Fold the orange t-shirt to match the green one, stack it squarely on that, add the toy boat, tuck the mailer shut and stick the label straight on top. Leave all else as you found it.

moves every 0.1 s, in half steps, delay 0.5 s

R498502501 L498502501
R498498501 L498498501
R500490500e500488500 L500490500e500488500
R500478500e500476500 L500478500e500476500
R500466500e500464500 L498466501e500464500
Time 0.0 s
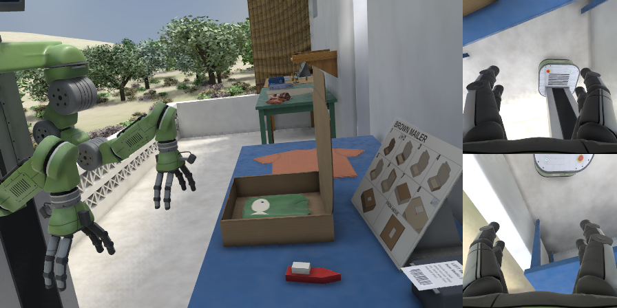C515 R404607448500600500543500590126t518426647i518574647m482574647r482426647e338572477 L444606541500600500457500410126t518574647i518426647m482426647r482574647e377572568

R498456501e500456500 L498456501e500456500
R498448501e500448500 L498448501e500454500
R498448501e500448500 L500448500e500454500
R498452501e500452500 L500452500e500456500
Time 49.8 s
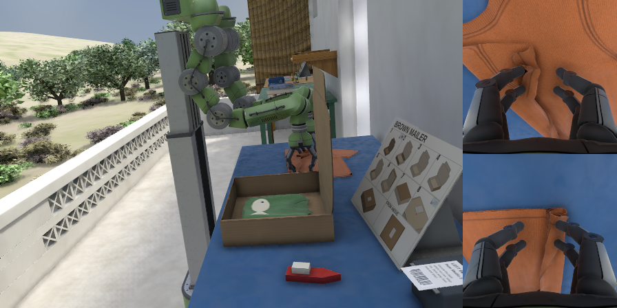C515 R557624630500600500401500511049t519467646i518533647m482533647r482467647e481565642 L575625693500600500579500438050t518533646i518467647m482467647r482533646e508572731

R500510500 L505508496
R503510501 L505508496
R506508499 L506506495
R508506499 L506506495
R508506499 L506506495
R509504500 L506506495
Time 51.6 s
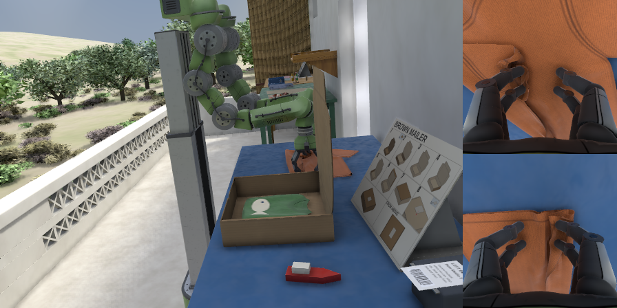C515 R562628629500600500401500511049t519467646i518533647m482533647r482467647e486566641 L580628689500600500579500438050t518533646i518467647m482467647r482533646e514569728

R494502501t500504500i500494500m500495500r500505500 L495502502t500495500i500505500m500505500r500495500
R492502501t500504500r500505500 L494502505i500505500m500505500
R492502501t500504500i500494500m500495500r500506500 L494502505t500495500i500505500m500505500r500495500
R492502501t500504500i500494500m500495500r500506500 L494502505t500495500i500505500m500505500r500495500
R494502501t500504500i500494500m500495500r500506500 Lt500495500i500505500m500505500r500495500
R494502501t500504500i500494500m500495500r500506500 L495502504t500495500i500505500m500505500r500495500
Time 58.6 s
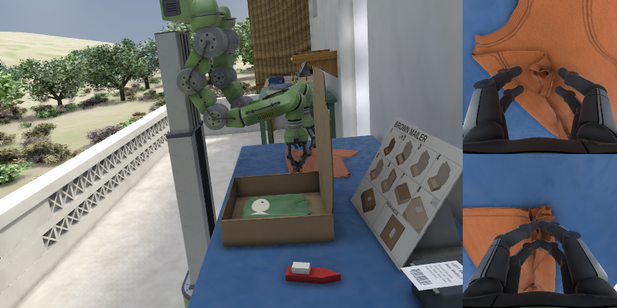C515 R553620630500600500401500511000t518491647i518505648m482505647r482496647e477565642 L572621699500600500579500438057t518536647i518463647m482464647r482536647e505572734

L500520500
L500514500
L498508501500500500500
L498504501
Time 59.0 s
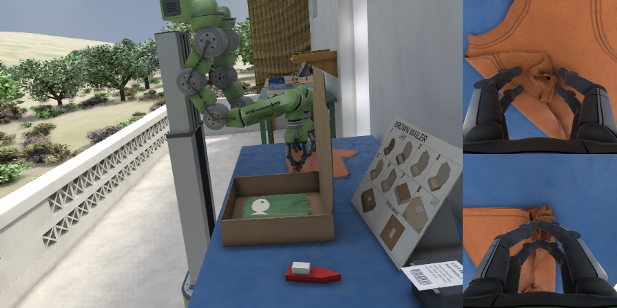C515 R553620630500600500401500511000t518491647i518505648m482505647r482496647e477565642 L572626699499600501578501438057t518536647i518463647m482464647r482536647e505573734

hold
hold
L498496501500498500500t500498500i500503500m500502500r500498500
L498488501499496498500t500492500i500508500m500508500r500492500
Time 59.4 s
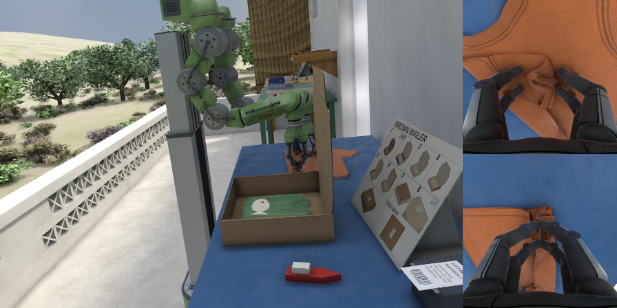C515 R553620630500600500401500511000t518491647i518505648m482505647r482496647e477565642 L573629699498600502579502438057t518536647i518463647m482464647r482536647e505573733

L500478500497494499500t500488500i500512500m500512500r500488500
L498474501497490497500t500498500i500502500m500502500r500498500
L497478503499484498500t500488497i500518495m500518495r500482495
L496484506499478498500t500497500i500503500m500503500r500497500
L495490509500472500500t500495499i500508498m500507498r500493498
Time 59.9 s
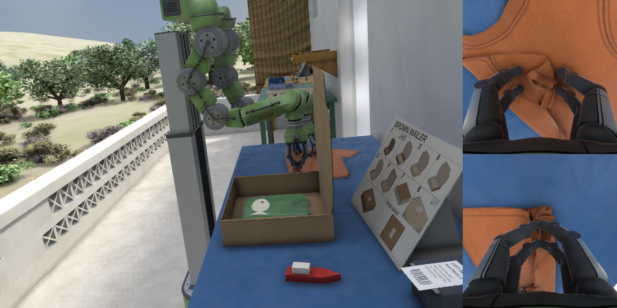C515 R553620630500600500401500511000t518491647i518505648m482505647r482496647e477565642 L572628699498600502579502439054t518535647i518465647m482465647r482536647e505573733

L494496511500466500500t500486496i500519494m500518494r500481494
L492500512500464500500t500497499i500504499m500504499r500496499
L492500512500464500500t500504502i500494503m500494503r500506503
L492500512500464500500i500487504
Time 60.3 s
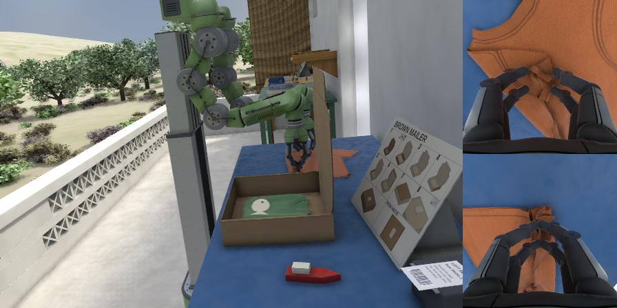C515 R553620630500600500401500511000t518491647i518505648m482505647r482496647e477565642 L572623700500600500584500446030t518524646i518478645m482478645r482522645e505572734

L492500512500464500500r500508502
L492498512500464500500
L490500513500464500500m500499500r500501500
L492498512500466500500
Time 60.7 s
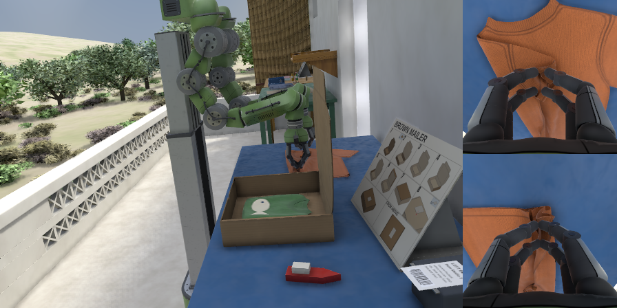C515 R553620630500600500401500511000t518491647i518505648m482505647r482496647e477565642 L571622702500600500595500469012t518516644i518488643m482487643r482512643e503572735

L491500510500466500500
L496502506500464500500
L497504503500464500500
L499504503501464502500
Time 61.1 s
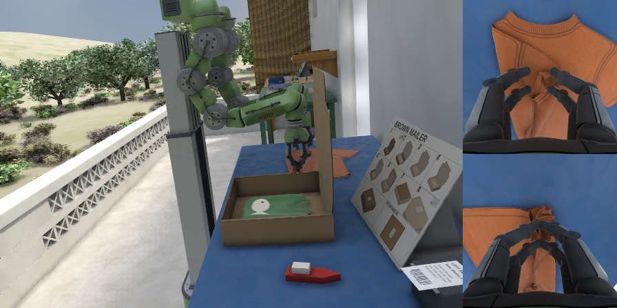C515 R553620630500600500401500511000t518491647i518505648m482505647r482496647e477565642 L570622704500600500600500495030t518523647i518477646m482477647r482523646e501572736

L500504500500464500500
L500504500500464500500
L498504501500466500500
L498504501500466500500
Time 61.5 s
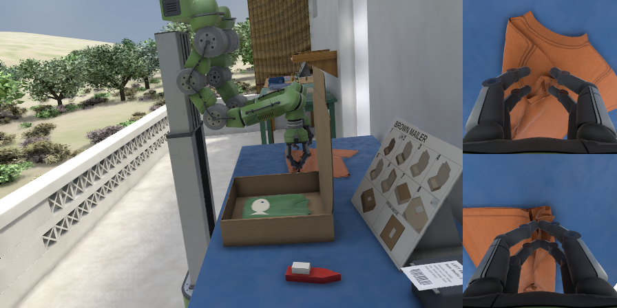C515 R553620630500600500401500511000t518491647i518505648m482505647r482496647e477565642 L568621706500600500598500518030t518523647i518477646m482477647r482523647e499571737

L499504498500464500500
L499504498500464500500
L498504501500466500500
L498508501500468500500
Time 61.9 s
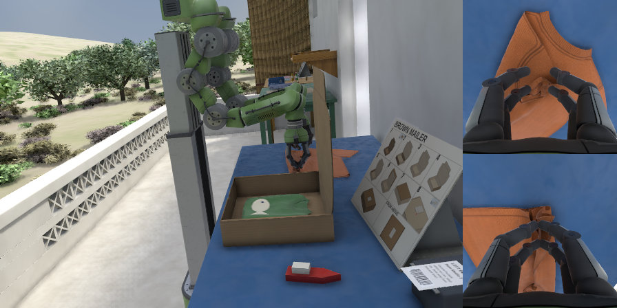C515 R553620630500600500401500511000t518491647i518505648m482505647r482496647e477565642 L569622706500600500589500546030t518523647i518477646m482477647r482523647e499570737

L500512500500474500500
L500520500500484500500
L500526500
L498526501
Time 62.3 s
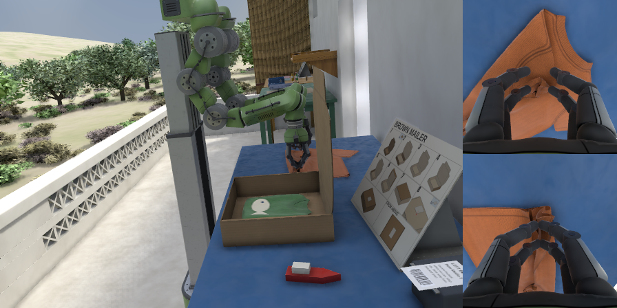C515 R553620630500600500401500511000t518491647i518505648m482505647r482496647e477565642 L568622706500600500574500568030t518523647i518477646m482477647r482523647e499570737

L498520501
L500512500
hold
L498502501
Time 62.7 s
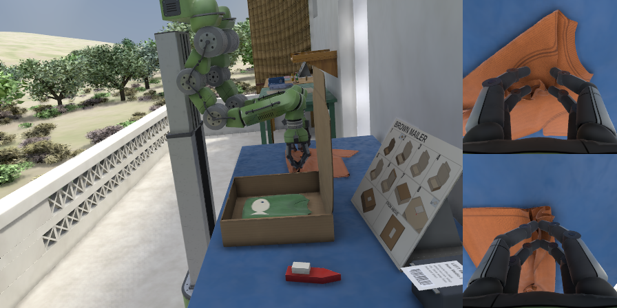C515 R553620630500600500401500511000t518491647i518505648m482505647r482496647e477565642 L568625706500600500562500579030t518523647i518477646m482477647r482523647e499570737

hold
Lt500497500i500501500m500502500r500498500
Lt500494500i500505500m500505500r500495500
hold
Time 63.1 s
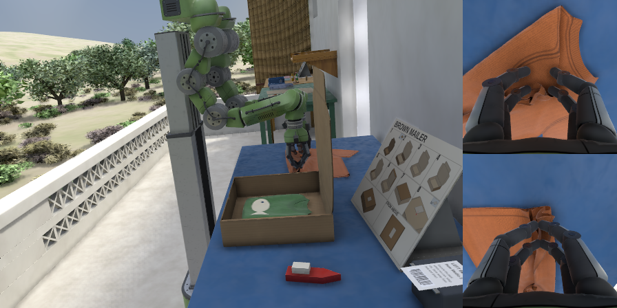C515 R553620630500600500401500511000t518491647i518505648m482505647r482496647e477565642 L569629706500600500562500579030t518523647i518477646m482477647r482523647e498571737

Lt500494500i500505500m500505500r500495500
Lt500494500i500505500m500506500r500495500
Lt500494500i500505500r500495500
Lt500494500i500505500m500506500r500495500
Lt500494500i500505500m500506500r500495500
Lt500494500i500505500m500506500r500495500
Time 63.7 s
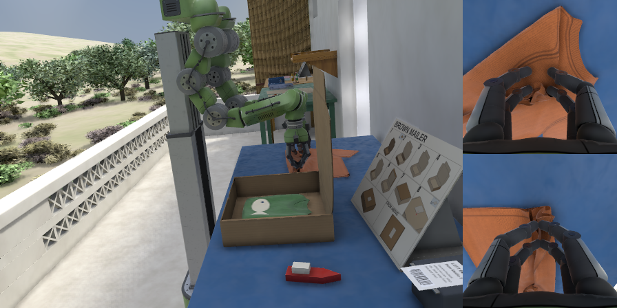C515 R553620630500600500401500511000t518491647i518505648m482505647r482496647e477565642 L568629706500600500562500579022t518518647i518480646m482480647r482520647e498571737

Lt500494500i500505500m500506500r500495500
Lt500494500i500505500m500506500r500494500
Lt500494500i500505500m500507500r500494500
Li500507499m500507499r500494499
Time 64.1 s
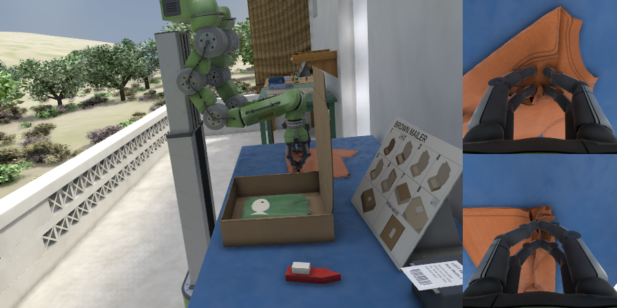C515 R553620630500600500401500511000t518491647i518505648m482505647r482496647e477565642 L568629706500600500562500579010t518511647i518486647m482486647r482514647e498571737

Li500508499m500508499r500492499
Li500504498m500505498r500494498
Lt500487493i500517492m500518491r500483492
Lt500477486i500531481m500533480r500469481
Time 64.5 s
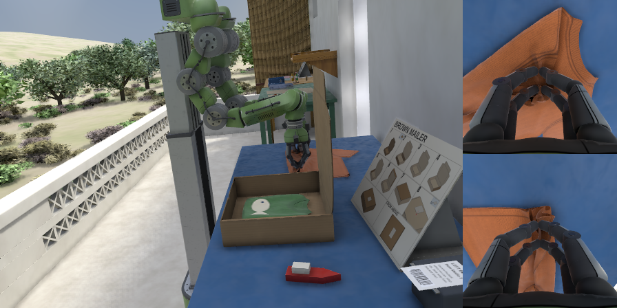C515 R553620630500600500401500511000t518491647i518505648m482505647r482496647e477565642 L568629706500600500562500579000t518505648i518489647m482492648r482509647e498571737

Lt501469479i500543470m500544468r500458469
Lm500543468
hold
hold
Lt500474482
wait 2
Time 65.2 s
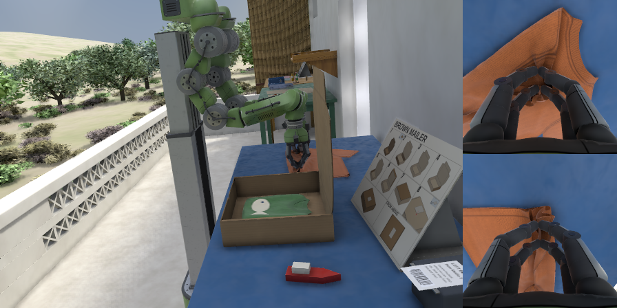C515 R553620630500600500401500511000t518491647i518505648m482505647r482496647e477565642 L568629706500600500562500579000t518503648i518490648m482493649r482509648e498571737

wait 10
L496492500
L492482501
L486470502
L483462501
L481458502
L481458502500502500500e491494504
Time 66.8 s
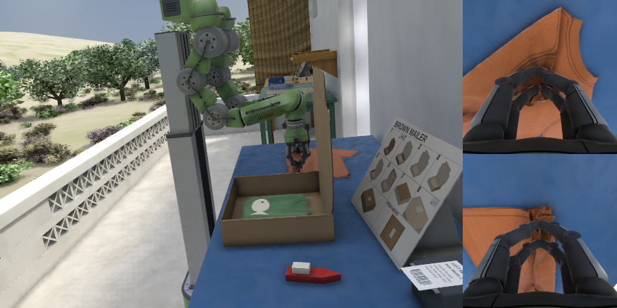C515 R553620630500600500401500511000t518491647i518505648m482505647r482496647e477565642 L568628706500600500562500579000t519500646i518491647m482493648r482508648e498571737

L478460501500506500500e489496505
L476462500501510502500
L474464501501512502500
L472464501500514500500
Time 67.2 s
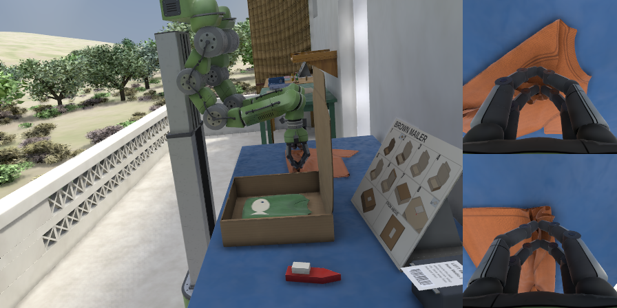C515 R553620630500600500401500511000t518491647i518505648m482505647r482496647e477565642 L565621707500600500562500579000t519500646i518491647m482493648r482508648e496569738

L472464501500514500500
L474464501501514502500
Re500502500 L474464501501514502500e486472508
L475464502500514500500
